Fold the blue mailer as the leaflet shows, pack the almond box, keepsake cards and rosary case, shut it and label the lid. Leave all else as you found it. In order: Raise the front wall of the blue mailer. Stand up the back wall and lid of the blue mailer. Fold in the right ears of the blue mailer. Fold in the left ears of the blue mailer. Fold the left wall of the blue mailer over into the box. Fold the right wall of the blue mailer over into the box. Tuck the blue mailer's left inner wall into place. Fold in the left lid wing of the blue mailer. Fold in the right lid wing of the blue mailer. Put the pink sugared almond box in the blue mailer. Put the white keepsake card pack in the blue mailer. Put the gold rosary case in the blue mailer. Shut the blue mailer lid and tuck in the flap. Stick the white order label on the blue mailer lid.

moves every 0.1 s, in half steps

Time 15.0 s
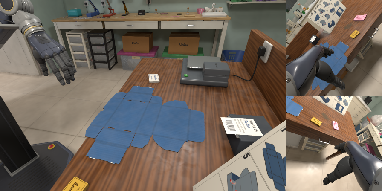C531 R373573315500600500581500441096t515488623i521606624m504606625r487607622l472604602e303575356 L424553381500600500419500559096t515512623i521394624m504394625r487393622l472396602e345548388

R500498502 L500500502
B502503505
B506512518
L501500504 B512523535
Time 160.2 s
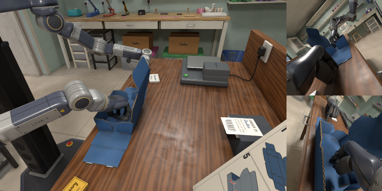C531 R472603386511599512563484576000t510544618i522544623m502551624r487551622l473553609e390571314 L488604450490578439514562577000t521456580i518458622m506456575r490460567l478462560e428567512

hold
Li499493503
Li499492503
R497528493 L496504491i498491503
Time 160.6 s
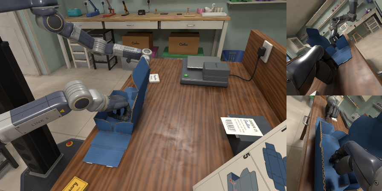C531 R472603386511599512563484576000t510544619i522545624m502551624r487551622l473553609e390571314 L488603450490578439514562577000t521456580i518458622m506456575r490460567l478462560e428567512

R498528498 L495496493i498490503
R500528502 L495486493i498489504e499492508
R499528506i501504502 L496480491i498490503
Rm499504504 L496478489i498489504
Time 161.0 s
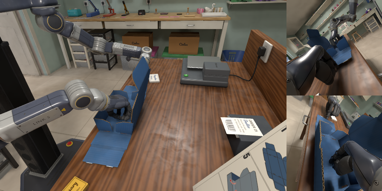C531 R473603386511599511564484575000t510542619i522542623m502548623r487551622l473553609e391571314 L488600450489579440514561578000t521457580i518458622m506456575r490460567l478462560e428566514

L496476487i498488504
L495478485i498486504
Rt499499500m498506505 L495478485i497482505
L495478481i497484505
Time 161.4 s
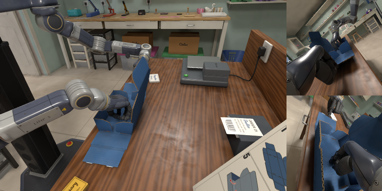C531 R473603386511599511564485575000t510541619i522542623m503548623r487551622l473553609e391571314 L488595448489579439514562578000t521456580i518455624m506456575r490460567l478462560e428565515

Rt500498500m498507505 L494478477i497485504
L494474475i498488503
L494470475i498489502
L495472471i499493501e501494504
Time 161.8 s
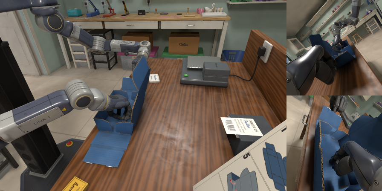C531 R473603386511599511564484575000t511541619i522542623m503548623r487551622l473553609e391571315 L487589443489579439514562577000t521456580i515441627m506456575r490460567l478462560e428565515

Ri502506502 L495474469e503492505
L496484479i500499500
Rm497508505 L497494491
Li500498500
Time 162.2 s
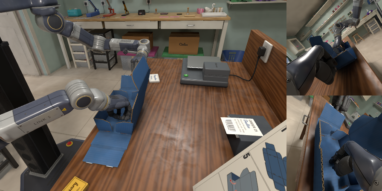C531 R473603386511599511564484575000t511540619i522542623m503547622r487551622l473553609e391571315 L486587440489579439514562577000t521456580i516445627m506456575r490460567l478462560e428564516

Li500499500
Rt501498500i502507503 Li499500500
Rm498508506 L498500498i500501500
R494526499 L496498489i500502500
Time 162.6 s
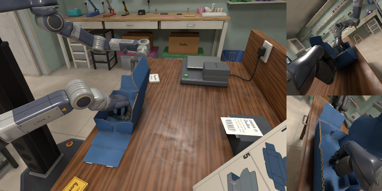C531 R473603386511599511564484575000t511540618i522543623m503547623r487551622l473553609e391571315 L486586439489579439514562577000t521456580i517448626m506456575r490460567l478462560e428564516

R494526497 L494494477
Ri502506502 L493492468
R494528497 L492492466i500501500
L492496466i500503499
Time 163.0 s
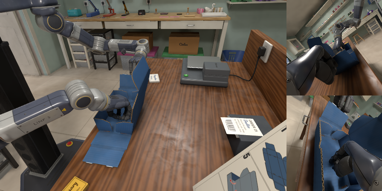C531 R473603386511599511564484576000t511540618i522543623m503548623r487551622l473553609e391571315 L484585433489579439514562577000t521456580i517452625m506456575r490460567l478462560e428565514

L493500468i500501500
L497512481496498501500e497510493
L499528496487500502500i499497501e492518490
L500528502489500502500i499496501
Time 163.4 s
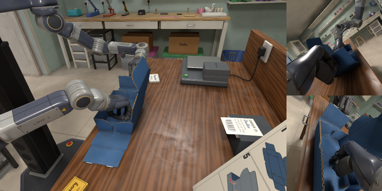C531 R473603386511599511564484576000t511540618i522543623m503548623r487551622l473553609e391571315 L484587430489575434513566573000t521456580i518455624m506456575r490460567l478462560e428567513

hold
Lm500500499
L500502498500500500500i500502500
Li500501500
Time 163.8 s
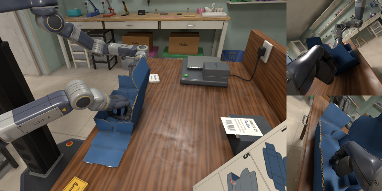C531 R473603386511599511564484576000t511540618i522543623m503548623r487551622l473553609e391571314 L484589430488574434513567573000t521456580i517452624m506456574r490460567l478462560e427568512

Li500502499
Lt500500504i500496501m500500502
Rm498507505 Lt499503521i500484504m499499515
Lt496523540i500464505m498482538
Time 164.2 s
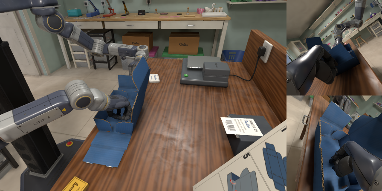C531 R473603386511599511564484576000t511540618i522543623m503548623r487551622l473553609e391571314 L484589430488574434513567573000t521457595i517443627m505457585r490460567l478462560e427569512

Lt495545537i504454500m499451546
Lt496548520i504463498m501443532l501499500
Lt498532504i505477496m502465512
Lt499516498i503485496m502482500
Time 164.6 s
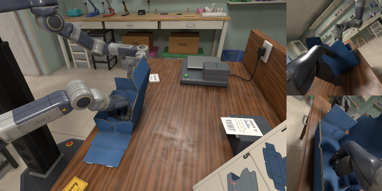C531 R473603386511599512564484576000t511540618i522543623m503548623r487551622l473553609e391571314 L484589430488574434513567573092t515508624i522400626m506401626r490460567l479461560e427568512

Li504489496m501491499
Li503490496
Lt500498501i502498500m500501500
Rt501499501 L488498498502504498500t500489501i500511501m500511500
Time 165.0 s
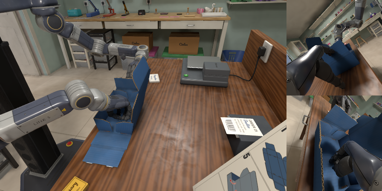C531 R473603386511599512564484576000t511540618i522543623m503548623r487551622l473553609e391571314 L483588430488574434513567573096t515510624i525394624m507397626r490460567l479461560e427568512

L472494497506506499500t500488501i499512502
L475490491508506499500t500488501i499514501m500511500
L487486483508502499500t500493500i500512500m500512500
L494488479508500499500i500510500m500512500
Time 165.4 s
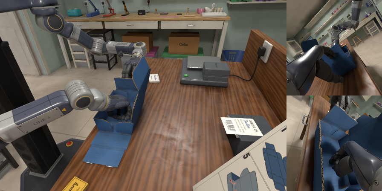C531 R473603386511599512564484575000t511540619i522543623m503548623r487551622l473553609e391571314 L479586428487578439516563576068t515496625i524414626m507413626r490460567l479461560e426568514

L496488477506500499500t500497498i500504500m500505500
L496490477507500497500t500491500i500505500m500504500
L496496479509500497500t500495500m500504499r500500499e511486504
L496500479508500499500t500485499i499509499m500510498r500500497l500500498
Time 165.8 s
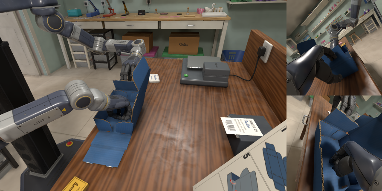C531 R473603386511599512564484576000t511540619i522543623m503548623r487551622l473553609e391571314 L478585424488582443517558580054t515489625i524420625m507420625r490460566l479461559e429565514

L496500479506500499500t501475496i499513498m499513497l500500497
L496502479507500497500t500499500i500498500m500497501r500500499l501500500
L496504479509500497500t500509501i501491501r500500502l500500502
L496504479508500499500i501487502l500500502
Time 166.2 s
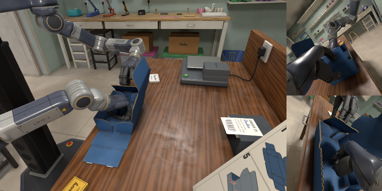C531 R473603386511599511564484576000t511540619i522543623m503548623r487551622l473553609e391571314 L477585420489585448518553583047t515484624i523423625m506422625r490460565l479461559e431564513

L496504479508500499500i501490501m500495501
Rm498506505 L495508481509500497500i501492500
L497508481507500497500m500498500
L497508483506500499500i500501500
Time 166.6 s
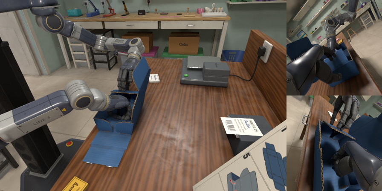C531 R473603386511599512564484576000t511540619i522543623m503548623r487551622l473553609e391571314 L476586416490588453519548586055t515487624i524414625m506420625r490460566l479461559e433563512

L497510483508500499500i499504500
L497512485509500497500i499505500e512486500
L496512487509500497500
L497508491
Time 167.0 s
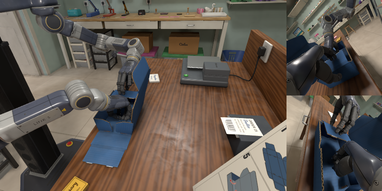C531 R473603386511599512564484576000t511540619i522543623m503548623r487551622l473553609e391571315 L476589414491590458519543588053t515487624i523419625m506419625r490460566l479461559e436560512

hold
L500504500502500500500m500499501
hold
Rt500499500 L500502498
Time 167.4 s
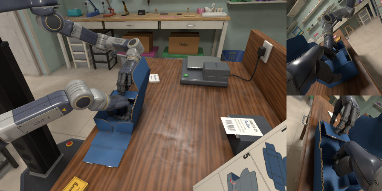C531 R473603386511599512564484576000t511540619i522543623m503548623r487551622l473553609e391571315 L476589414491590458519543588053t515487624i523420625m506419625r490460566l479461559e436560512

Lm500500501
L500502498502500500500t500496500i500504500m500504500
L501506496511500498500t500495500i500505500m500505500
L499512494521500496500i500505500m500505500
L499518494525500494500t500496500i500505500m500505500
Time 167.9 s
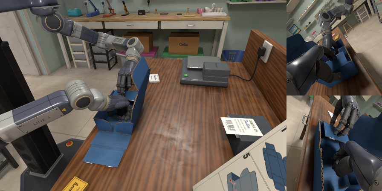C531 R473603386511599512564484576000t511540618i522543623m503548623r487551622l473553609e391571315 L476590413493593465520536591045t515483624i523424625m506421625r490460566l479461559e439557512

L499526494525500494500t500496500i500505500m500505500
Rm498506504 L500522498525500496500t500495499i500502499m500502499
L500516500525500496500t500494499i500501499m500501499r500500498l500500499e530460493
L500512500525500494500t500493499i500503500m500503499l500500498
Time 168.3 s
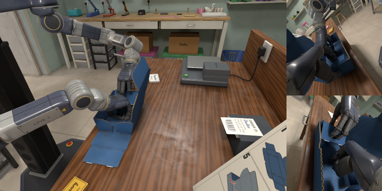C531 R473603386511599512564484575000t511540618i522543623m503548623r487551622l473553609e391571315 L476594413496598483521517596038t515479624i523427625m506425625r490460566l479461559e445550510

L500510502525500494500r500499498
L501510504517500497500i500504500m500503500r500499498l501500498
Rt501500501 L501510506511500498500t500497500
Rm499505504 L501510508
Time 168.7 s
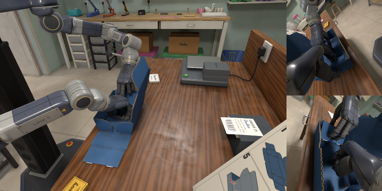C531 R473603386511599512564484575000t511540618i522544623m503548623r487551622l473553609e391571315 L476595414499600495521505598033t515476624i524429625m506427624r490459563l479461557e448544508

L503512509506500499500t500499500
L503510509508500499500
L502510511
L502508513t500498500i500502500m500502500
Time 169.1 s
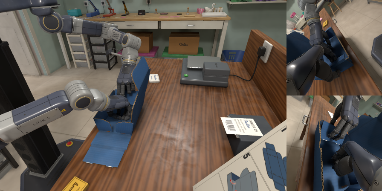C531 R473603386511599512564484575000t511540619i522544623m503549623r487551622l473553609e391571315 L476595414500600498521502598033t515475624i524428625m506427624r490459563l479461557e449543508

Lm500502500
L501506508
Ri501504502 L501506504
hold
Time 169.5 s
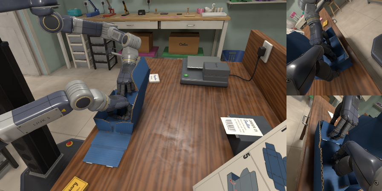C531 R473603386511599512564484575000t511540619i522544624m503548623r487551622l473553609e391571315 L476594415500600498521502598032t516473624i524427625m506425625r490459563l479461557e449543508

hold
hold
Rm499504503
hold
hold
Ri501503501
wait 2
R494528499t500500501m499503503 L501504506
Ri500502501 L501502506
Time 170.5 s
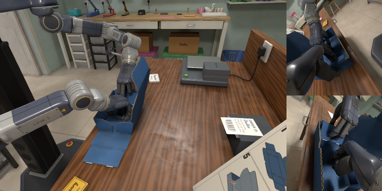C531 R473603386511599512564484575000t511540619i522545624m503548623r487551622l473553609e391571315 L476594415500600499521501598032t516474624i524427625m506425625r490459563l479461557e449543508

L501500504
L501500504
L501500504
hold
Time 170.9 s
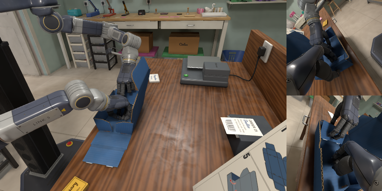C531 R473603386511599512564484575000t511540620i522545624m503548623r487551622l473553609e391571314 L476594415500600499521501598032t516474624i524428625m506427625r490459563l479461557e449543508

Lt500497499i500506499m500505499
hold
hold
hold
Rt500501500 Li499504500
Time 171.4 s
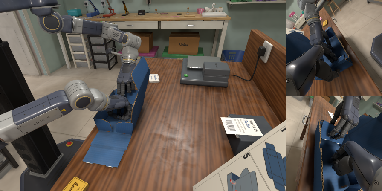C531 R473603386511599512564484575000t511540620i522545624m503548623r487551622l473553609e391571314 L476594415500600499521501598030t515473624i524429625m506428625r490459563l479461557e449542508

R493512495
R486472489 Lm500503500
R481434482m500501502
R478412476t501508497i500496498m501497498e506462469 Lt500496499
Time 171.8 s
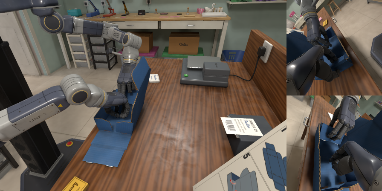C531 R470596384509599511564486576000t511541620i522547625m502551626r487551622l473553609e391568312 L476594415499600499521501598029t515474624i523430625m506429625r490459563l479461557e449542508

R473418469t503518492i499490495m501494496
R470434454t504522489i498488494m501493496
R466450441t502512495i497496499m502495498
R463466432502502502500t500500501i500501501m502497499 Lt501494499i500504499m500503499
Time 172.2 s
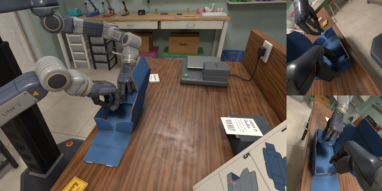C531 R464580374509599511564486576000t511550617i520543623m501553626r487551622l473553609e386562305 L476594415500600499521501598029t515474623i523430626m506429625r490459563l479461557e449543509

R467480433504506503500t500492503i503504502m502497499e444496482
R474492440505512505500
R483500450509516508500t499493501 Lt501492498i499505499m500504499r500500499l500500499
R491504462513522508500i501503501 Lt501491498
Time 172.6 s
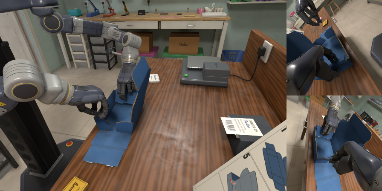C531 R458578361507599515571484569000t511546618i522544624m502552627r487551622l473553609e374563303 L476594415500600499521501598028t515473624i524431625m506430625r490459562l479461556e449542508

R497506471515526509500 Lt501490498i499506499m500505499r500500498l500499499
R498508475514528511500m501498499 Lt501489498i500507499
R498510477516530511500 Lt501487497m499506498
R498512477516530511500m501498499 Lt501486496i499508498m499507498r500499499l500500499
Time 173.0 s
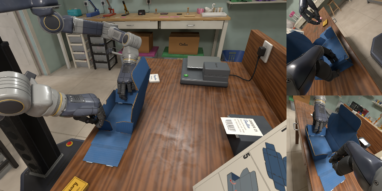C531 R457579355504596526585483550000t510543618i522545624m503550626r487551622l473553609e367568306 L476594415500600499521501598026t515473624i524432625m506431625r490459561l479460555e449542508

R498512477514530511500e476512510 Lt501484496i499509498m499507498
R498510477514530511500
R498510477517530509500 Lt502482495i499509498m500508498r499500499l500500499
R500510478517530509500t500499501i500502501
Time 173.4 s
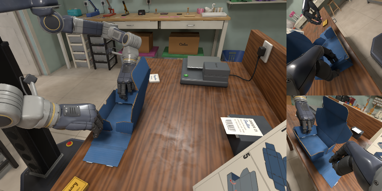C531 R457582350504593537595485527000t510543618i522545624m504550626r487551622l473553609e362572309 L476594415500600499521501598025t515472624i524433625m506432625r490458560l478460554e449542508

R498510477514528511500 Lt502480494i499511497m500509497r500500499
R498510477514528511500 Lt502479493m500510497r500499499
R498512477516530511500 Lt502477493i498512497l501499499
R498510479516530511500 Lt503476492m500511496r500499499
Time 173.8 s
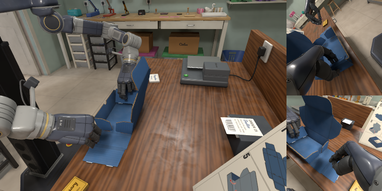C531 R457584345507588548600491503000t510543619i522546624m504550626r487551622l473553609e358575314 L476594415500600499521501598024t515472624i524434625m506432625r490458559l478459553e449542509

R498510479514530511500e483510513
R496510477515528509500t500499501e483508513 Lt503475491i498513496m499512496r500500499l500500499
R497510481513524508500 Lt503474490m499512495r500500499
R497504491507514505500 Lt503473489i499514495m499513495r500500498
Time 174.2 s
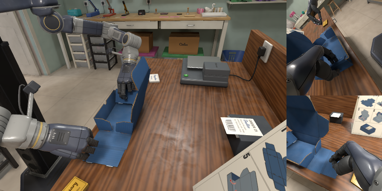C531 R457586341512582556598499481000t511543619i522547624m504550626r487551622l473553609e354578317 L476594415500600499521501598023t515471624i523434625m506433625r490458558l478459552e449542509

R498500498 Lt503472489i499514495m500513495
hold
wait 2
Lt503472489r500499499l500499499
R495498503
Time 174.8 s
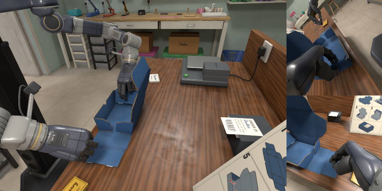C531 R457586341512582556598500479000t511543619i522547624m504550626r487551622l473553609e354578317 L476594415500600499521501598022t515471624i524435625m506433625r490457556l478458551e449543509

R495496503
hold
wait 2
Rt500496501i500504501m500499499
Rt499485504i503523505m499511502r499506501l499501500
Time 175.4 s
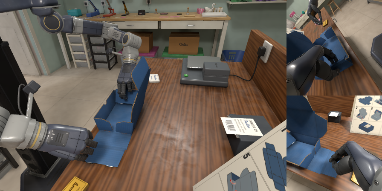C531 R456586341512582556598500479000t511542619i522547625m504550626r487551622l473553609e354578317 L476594415500600499521501598022t515471624i524435625m506433625r490457556l478458551e449543509

Rt499452502i502548501m498541501r498527503l497510502
Rt500434491i503567487m499565491r497556497l491536499
Rt500442482i501556479m501563481r500563486l494558486
Rt506468485i497530484m502535484r502549480l500554477
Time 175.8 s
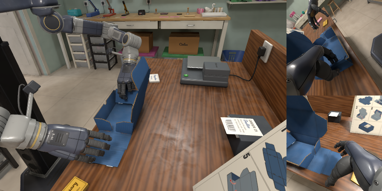C531 R456586341512582556598500479096t511477615i526616617m502614619r485605620l464590608e354578317 L476594415500600499521501598022t515471624i524435625m506433625r490457556l478458551e449543509

Rt504486490i496510493r503524485l505533478
Rt500492493i497505496m501506496r502510493l503511489
Rm500504497l502504495
Ri499503498l500503496
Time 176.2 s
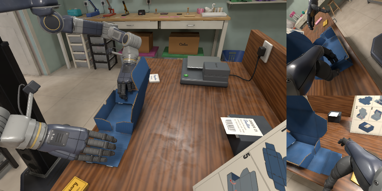C531 R456586341512582556598500479096t515463607i522628608m504629609r488631605l470620589e354578317 L476594415500600499521501598022t515471624i524435625m506433625r490457556l478458551e449543509

R512516512504492499500t501500499m500501499l500503496
R533540530510482500500t497500499l499503496
R545550543513476498500t499500499
R545550545513476498500t501500500
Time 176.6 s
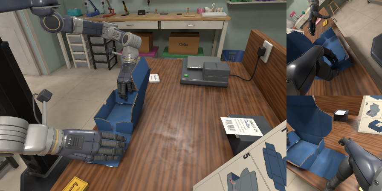C531 R463593347505578562600500491096t513463606i521630607m504630608r488631605l470622588e360579317 L476594415500600499521501598022t515471624i524435625m506433625r490457556l478458551e449543509

R535540543511482498500t502500500
R525526541508490499500l499503496
R517516540506494499500e522502504
R509508538504498499500e513504504
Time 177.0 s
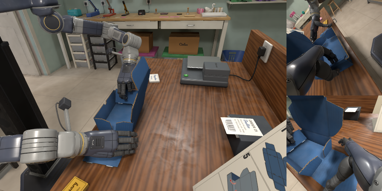C531 R469600356499574568600500502096t515464606i521630607m504630608r488631605l470622587e368580318 L476594415500600499521501598022t515471624i524435625m506433625r490457556l478458551e449543509

R505504538504500499500e509506508
R503502537504500499500
R500500535
R496500532502502500500
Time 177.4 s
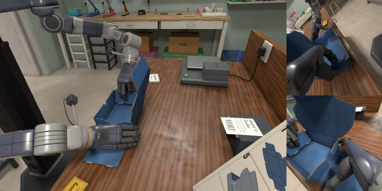C531 R470601364499572570600500502096t515464606i521630607m504630608r488631605l470622587e369582320 L476594415500600499521501598022t515471624i524435625m506433625r490457556l478458551e449543509

R489500526502504500500
R482500521502506500500
R482500523502510500500
R489502526500518500500
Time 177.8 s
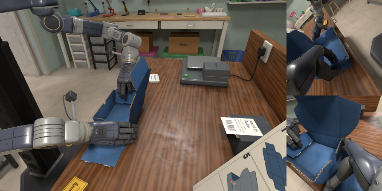C531 R468601368504571571600500495096t515464606i518633604m504630608r488631605l470622587e365585325 L476594416500600499521501598022t515471624i524436625m507433625r490457556l478458551e449543509

R495502528500522500500i504496503 Lt504471489m499513495
R497500530500522500500i504495504
R498500524498516500500i505494505e488514530
R497500518
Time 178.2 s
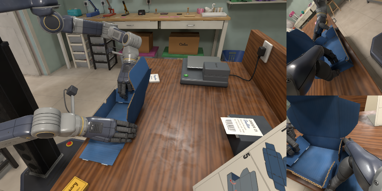C531 R469601372516570569597500477096t512463606i519631606m504630608r488631605l470623586e361589334 L477594416500600500521500598021t515472624i524438624m506435624r490457556l478458551e449542509

Ri505496504 Lt505470488i498509497m499511495
Rt504500500i505496503
Rt505500500
R498500512t503506506i502498501m500493506r500491507l502492508
